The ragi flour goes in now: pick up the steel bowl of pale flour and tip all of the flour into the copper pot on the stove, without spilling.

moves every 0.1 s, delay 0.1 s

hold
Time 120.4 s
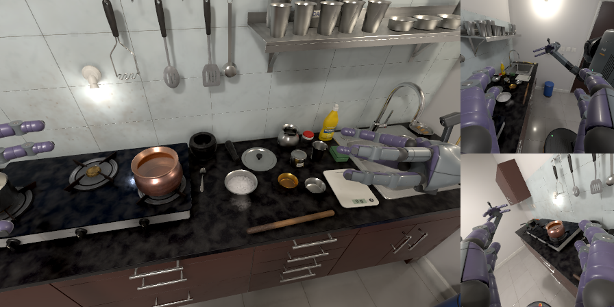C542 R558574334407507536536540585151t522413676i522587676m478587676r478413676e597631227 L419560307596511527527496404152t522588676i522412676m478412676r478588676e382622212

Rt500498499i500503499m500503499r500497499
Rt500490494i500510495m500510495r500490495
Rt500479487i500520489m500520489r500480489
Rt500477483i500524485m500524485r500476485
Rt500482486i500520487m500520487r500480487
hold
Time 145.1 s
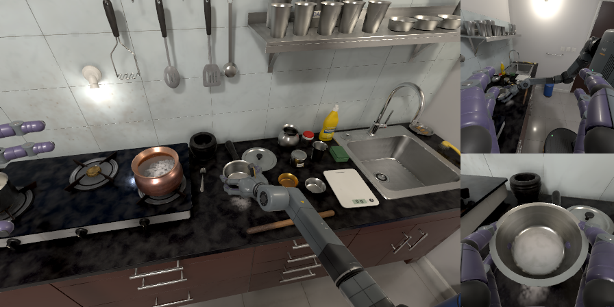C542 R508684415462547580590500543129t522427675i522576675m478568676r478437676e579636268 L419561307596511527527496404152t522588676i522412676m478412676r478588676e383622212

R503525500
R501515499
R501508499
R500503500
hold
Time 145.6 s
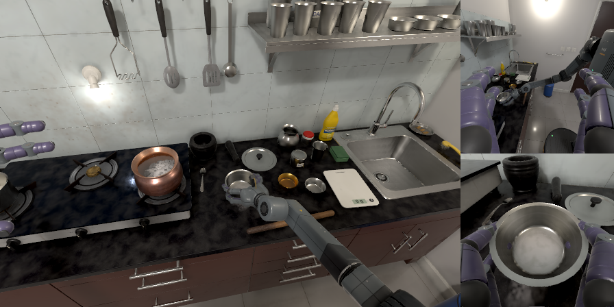C542 R510696415462547580590500543129t522427675i522576675m478568676r478437676e582633272 L420561307596511527527496404152t522588676i522412676m478412676r478588676e383622212

hold
hold
Rt500522502i500469504m500465499r500533498
Rt500507501i500490503m500488501r500511501
Rt500499500i500500501m500501500r500499500
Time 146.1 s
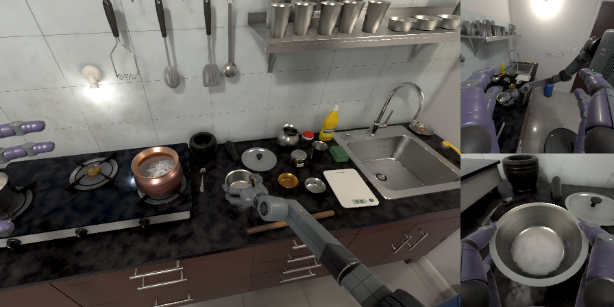C542 R510696415462547580590500543130t522427675i522576675m478568676r478437676e581634273 L419561307596511527527496404152t522588676i522412676m478412676r478588676e382622213

Rt500499500i500501501m500502500r500498500
Rt500498500i500501501m500503500r500497500
Rt500498501i500501501m500504500r500497500
Rt500491501i500508501m500514500r500481500
Rt500483498i500517496m500520498r500475498
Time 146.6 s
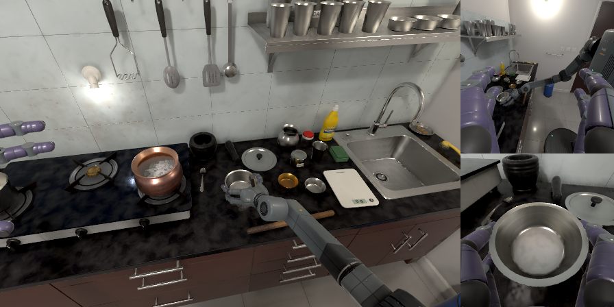C542 R510697415462547580590500543141t522422674i522582675m478571676r478433676e581633273 L419561307596511527527496404152t522588676i522412676m478412676r478588676e382622212

Rt500485497i500516494
Rt500495499i500508496r500491498
Ri500498500r500498499
Rt500503501i500493503
hold
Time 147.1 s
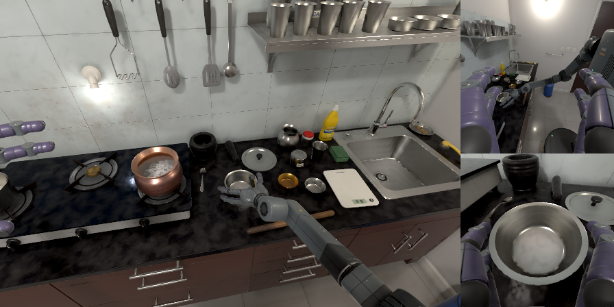C542 R510697415462547580590500543151t522407673i522598671m478591674r478409674e581633273 L419561307596511527527496404152t522588676i522412676m478412676r478588676e382622212

Ri500496502
hold
R501498496
R503495492
R506490486
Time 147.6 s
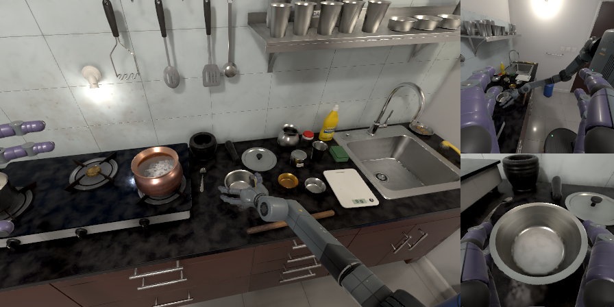C542 R510696414462547580590500543151t522409674i522592674m478591674r478409674e582634272 L419561307596511527527496404152t522588676i522412676m478412676r478588676e382622212

R510483481
R511478477e506507466
R512473476
R511469478
R510466481
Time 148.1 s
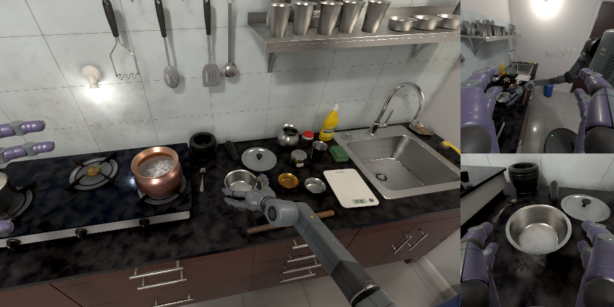C542 R515686404462547580590500543151t522409674i522592674m478591674r478409674e585637256 L419561307596511526527496404152t522588676i522412676m478412676r478588676e382622213

R508465484
R507465486
R505467489
R504471491e500500489
R502480494e499501493
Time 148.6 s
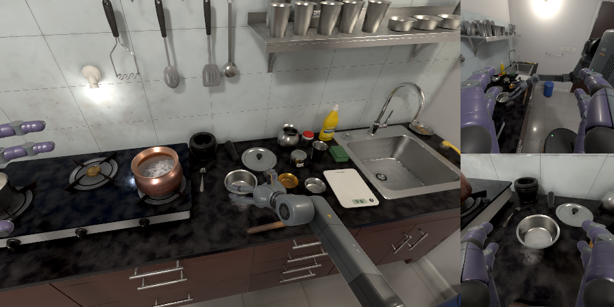C542 R519668395462547580590500543151t522409674i522592674m478591674r478409674e589636246 L419561307596511526527496404152t522588676i522412676m478412676r478588676e382622213

R501488497e500500497
R501494500e500500499
hold
R500500500
hold
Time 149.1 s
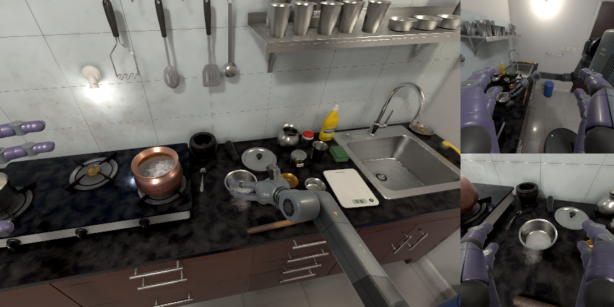C542 R520661393462547580590500543151t522409674i522592674m478591674r478409674e589636244 L419561307596511527527496404152t522588676i522412676m478412676r478588676e382622212

hold
hold
hold
hold
hold
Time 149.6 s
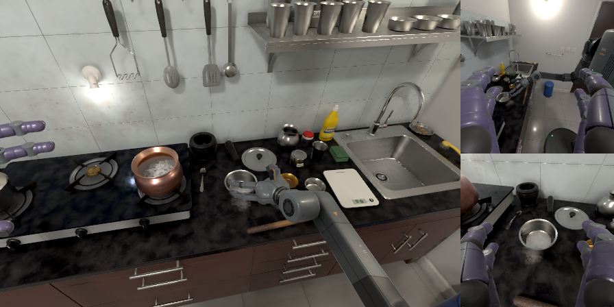C542 R520661393462547580590500543151t522409674i522592674m478591674r478409674e589636244 L419561307596511527527496404152t522588676i522412676m478412676r478588676e382622212

hold
hold
hold
hold
hold
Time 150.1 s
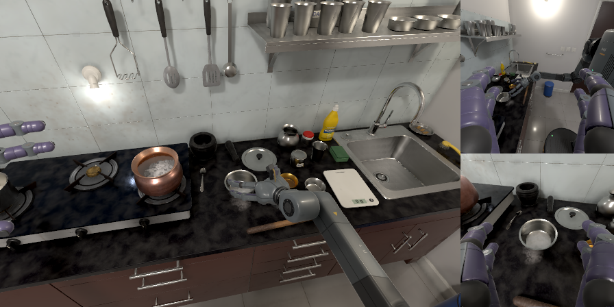C542 R520661393462547580590500543151t522409674i522592674m478591674r478409674e589636244 L419561307596511527527496404152t522588676i522412676m478412676r478588676e382622212

hold
hold
hold
hold
hold
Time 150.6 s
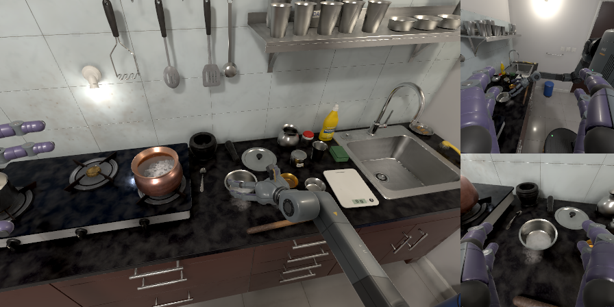C542 R520661393462547580590500543151t522409674i522592674m478591674r478409674e589636244 L419561307596511527527496404152t522588676i522412676m478412676r478588676e382622212

done
